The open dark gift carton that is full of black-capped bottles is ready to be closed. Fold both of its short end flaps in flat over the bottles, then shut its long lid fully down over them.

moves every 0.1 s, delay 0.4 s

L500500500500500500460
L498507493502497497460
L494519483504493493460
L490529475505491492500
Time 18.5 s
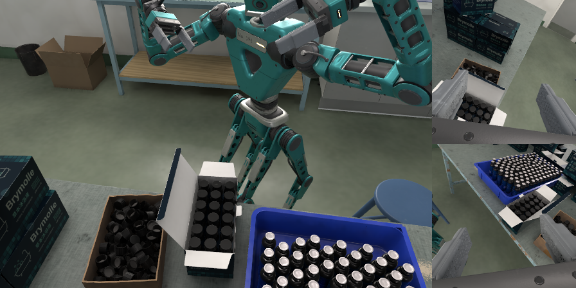C540 R473598483553547430438465430094e439636558 L527556402412547491484488598094e619590410

L489535470505491493460
L489538467504493494460
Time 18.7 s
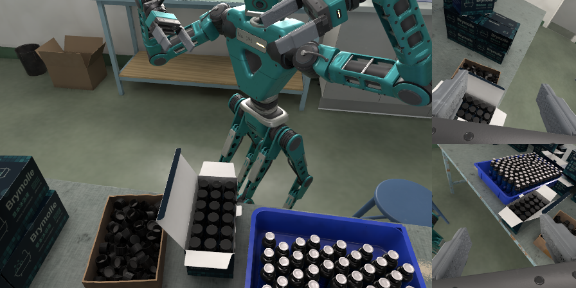C540 R473598483553547430438465430094e439636558 L527557401412547491483487598094e619590410

L489538467503494495460
L490539469503495496460
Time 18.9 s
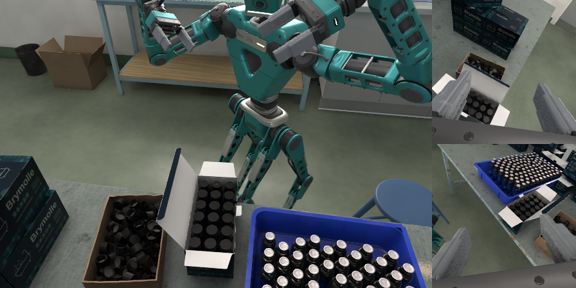C540 R473598483553547430438465430094e439636558 L525562397416553487476485596081e619588411

L492540470503495496460
L494541470502495496460
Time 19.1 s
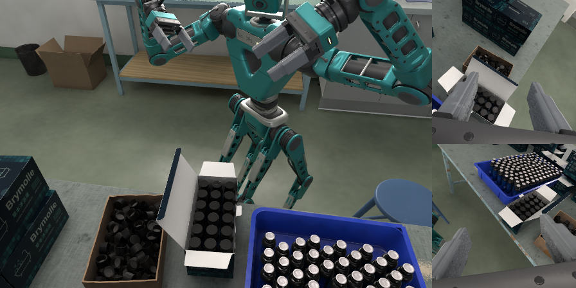C540 R473598483553547430438465430094e439636558 L523568392419557485471483594067e618589410

L495542472502495496500e485534491
L495543474502496496500
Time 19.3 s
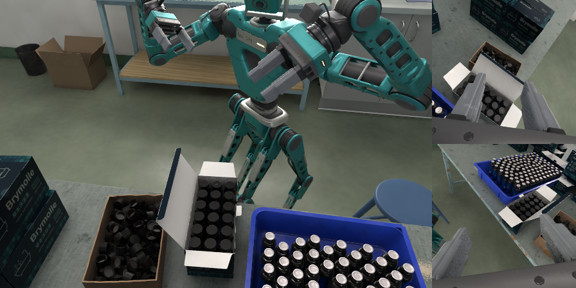C540 R473598483553547430438465430094e439636558 L520578383423561482465482592045e617592408

L497544475502496496500
L497545477502496497500
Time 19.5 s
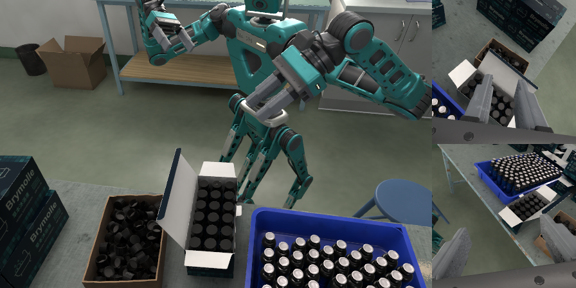C540 R473598483553547430438465430094e439636558 L518588376425564481461481590027e614597406

L498546478502496497500
L498546479502497497500
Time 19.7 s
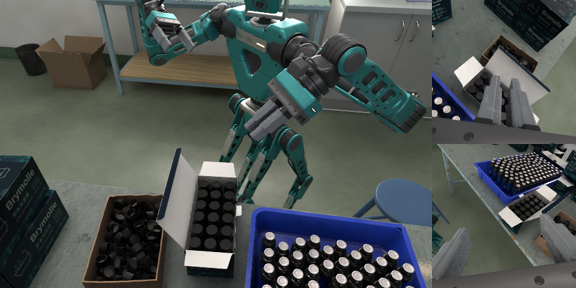C540 R473598483553547430438465430094e439636558 L517597370428566480457481588009e611605404

L499546479502497497500
L499547480502497497500
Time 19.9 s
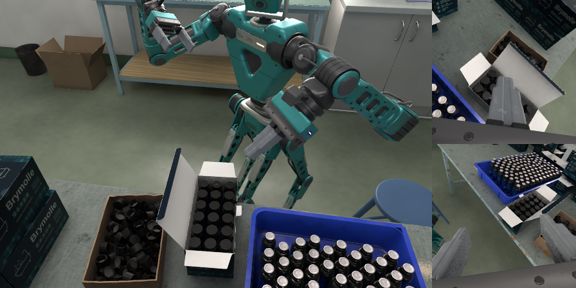C540 R473598483553547430438465430094e439635558 L516607365430568479455480587000e609611403

L499546481501497497500
L498546481501496498500
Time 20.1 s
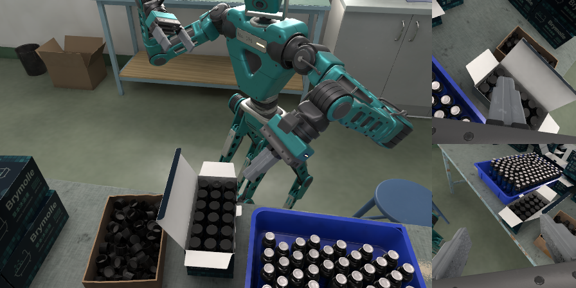C540 R473598483553547430438465430094e439636558 L516617360432570478452480585000e607616403

L498547481502496498500e490520502
L498545483501497497500
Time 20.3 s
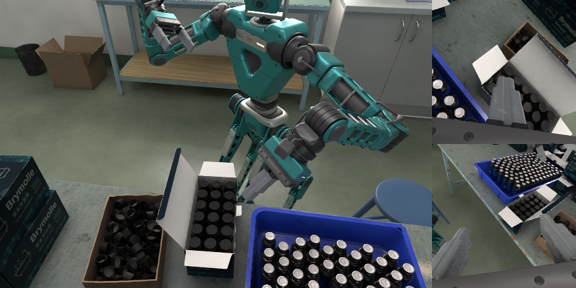C540 R473598483553547430438465430094e439636558 L516628355434572478450480584000e607620404

L497540485501498498500
L498527490501499499500
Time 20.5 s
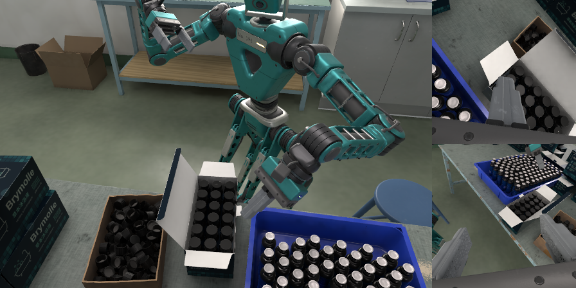C540 R473598483553547430438465430094e439636558 L515636352436573477448480583000e606623404

L500511496500499499500
hold
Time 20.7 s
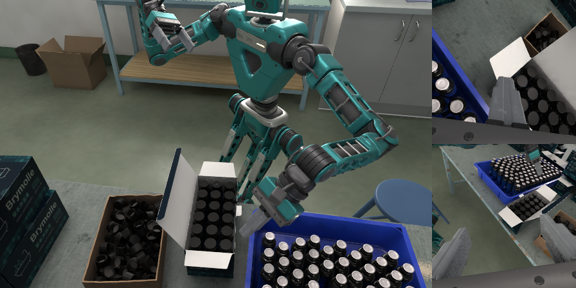C540 R473598483553547430438465430094e439636558 L515649347438575477445479581000e604628405

hold
L500502500
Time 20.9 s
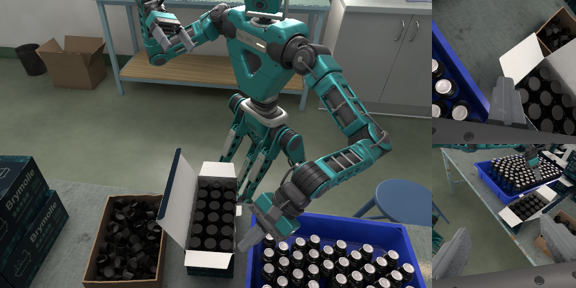C540 R473598483553547430438465430094e439636558 L514657344440576477443480580000e601631405

L499511497
L497521494501499499500
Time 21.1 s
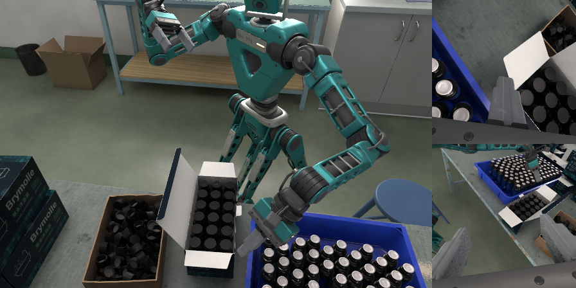C540 R473598483553547430438465430094e439636558 L514658343440576476443480580000e600632405

L493526492501498499500
L490527493501499499500
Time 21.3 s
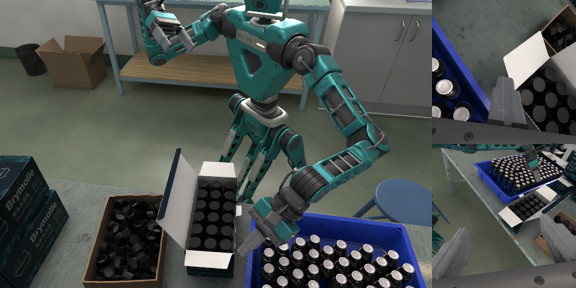C540 R473598483553547430438465430094e439636558 L514658343440577476443480580000e600632405

L488523495
L488516496
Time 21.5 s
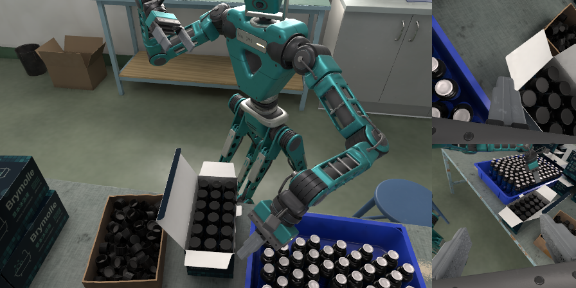C540 R473598483553547430438465430094e439636558 L514662342440577476443480579000e600633405

L490506500
L493497503
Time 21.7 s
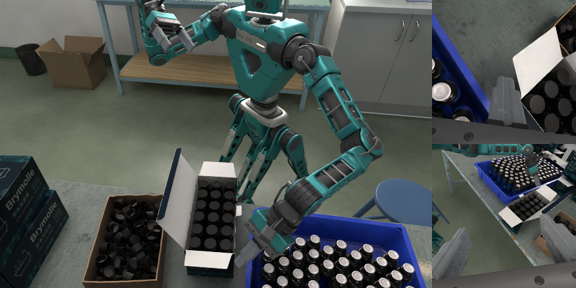C540 R473598483553547430438465430094e439636558 L512668341441577476441480578000e597635405

L497489503
L499485502
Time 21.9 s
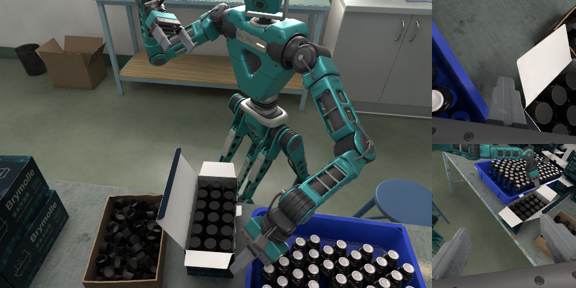C540 R473598483553547430438465430094e439636558 L510672340442578477441480578000e593638405

L500481504
L500480507
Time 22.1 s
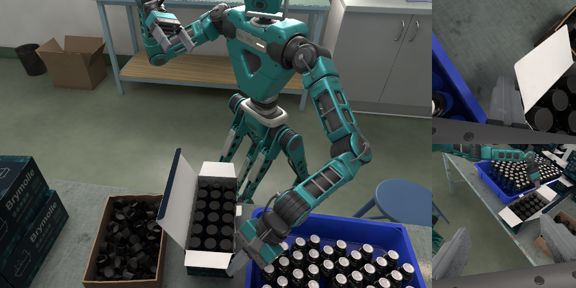C540 R473598483553547430438465430094e439636558 L507673340442578476441480578000e591639405

L501480514
L500481519499499499500e511496502
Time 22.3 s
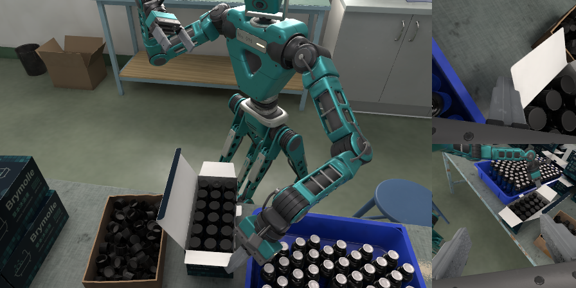C540 R473598483553547430438465430094e439636558 L507671340442578476441480578000e591638405

L495487521497499496500
L489493521494498493500
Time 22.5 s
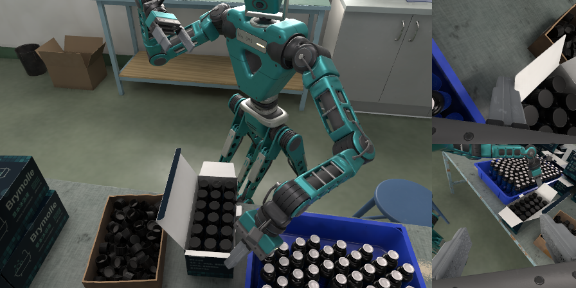C540 R473598483553547430438465430094e439636558 L507666342442578476441480578000e592637404

L487501523493498493500
L490508525494498493500
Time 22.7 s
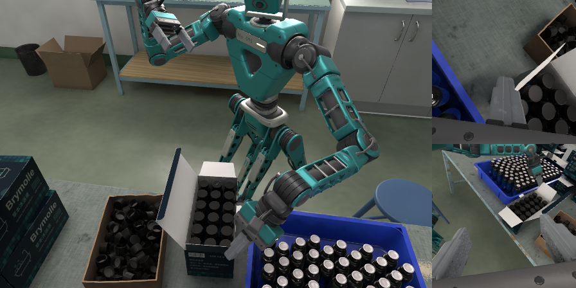C540 R473598483553547430438465430094e439636558 L507662345442578476441480578000e594635404

L495514521495498494500
L499516515495498495500
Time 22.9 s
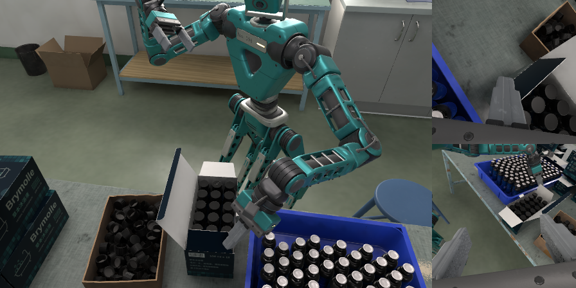C540 R473598483553547430438465430094e439636558 L506659350445579472439485578000e595634404

L501516510497499496500
L500512505498500498500
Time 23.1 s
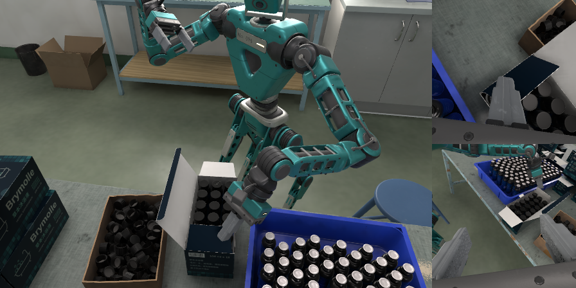C540 R473598483553547430438465430094e439636558 L503660355450580467437493578000e594634404

L500509503499500499500
L500506501
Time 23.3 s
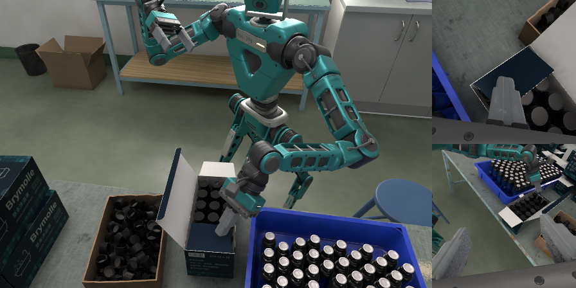C540 R473598483553547430438465430094e439636558 L502662359453581464436498577000e594636405

L500503500
hold
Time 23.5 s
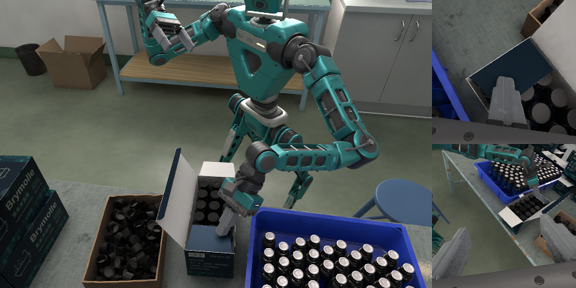C540 R473598483553547430438465430094e439636558 L502666361457581461435502576000e594637405

hold
L499496512497499496500
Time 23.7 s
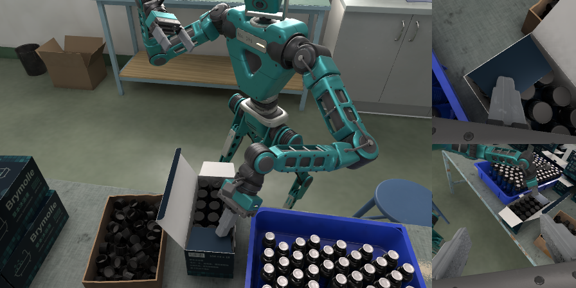C540 R473598483553547430438465430094e439636558 L502668362457581460435503576000e595637406

L498492526494498493500
L497490538494498494500
L496491545495498495500
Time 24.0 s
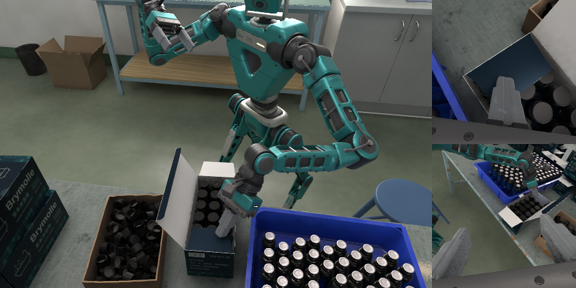C540 R473598483553547430438465430094e439636558 L502668362457581460435503576000e595638406

L496493548496498496500
L496495549497499496500
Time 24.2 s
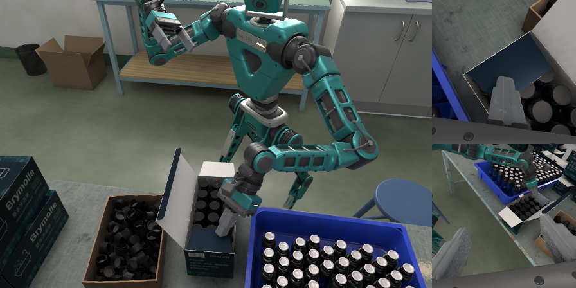C540 R473598482553547430438465430094e439636558 L502668364459582459435506576000e594638406

L497496550497499497500e480505499
L497497550498499497500e478497494
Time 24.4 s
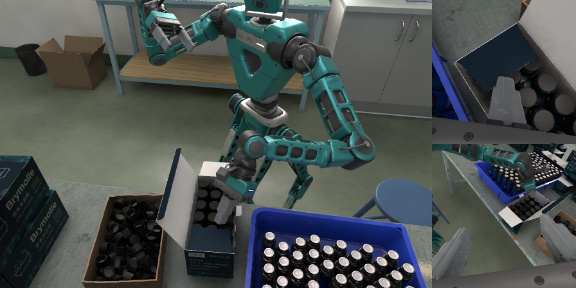C540 R473598483553547430438465430094e439636558 L502665372464581454434513574000e592639406

L498498550498499497500e473494492
L499500549498500497500e469495494
